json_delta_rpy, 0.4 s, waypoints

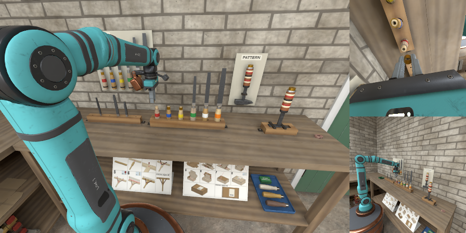R 501 -266 163, 0 1 -100, -89 45 0, 18. Camera -296 -140 507, 83 -26 -49, -31 -95 -1

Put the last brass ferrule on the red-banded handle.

{"arm": {"position": {"x": 1.1, "y": -19.1, "z": 0.5}, "rotation": {"roll": -0.3, "pitch": 0.3, "yaw": 3.0}, "grip": 0.00}}
